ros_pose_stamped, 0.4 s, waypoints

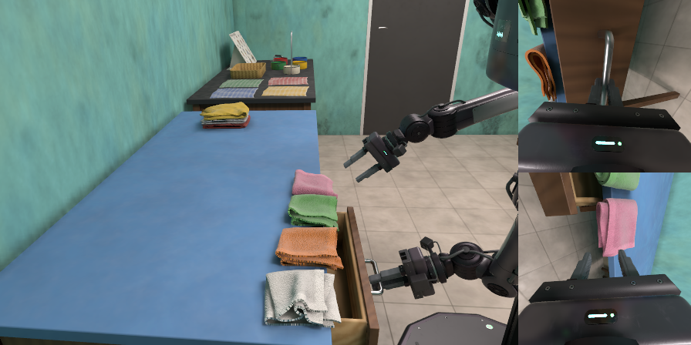R 392 -229 807, 77 0 -64, 64 0 77, 50. L 366 92 658, 93 -1 -36, -36 0 -93, 12. Base. Camera 534 850 1285, 12 -91 -41, -99 -11 -4
right_pose: {position: {x: 0.3923, y: -0.2285, z: 0.8075}, orientation: {x: 0.643, y: 0.639, z: 0.299, w: 0.299}}
right_gripper: {position: 0.0498}
left_pose: {position: {x: 0.3664, y: 0.0922, z: 0.6575}, orientation: {x: -0.580, y: 0.585, z: -0.404, w: 0.397}}
left_gripper: {position: 0.0117}
base: {forward: 0.0000, left: 0.0000, turn_left: 0.000}

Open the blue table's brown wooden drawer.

right_pose: {position: {x: 0.3918, y: -0.2286, z: 0.8076}, orientation: {x: 0.643, y: 0.639, z: 0.299, w: 0.299}}
left_pose: {position: {x: 0.3528, y: 0.0925, z: 0.6590}, orientation: {x: -0.583, y: 0.591, z: -0.396, w: 0.393}}
left_gripper: {position: 0.0001}
base: {forward: 0.0002, left: -0.0001, turn_left: 0.000}
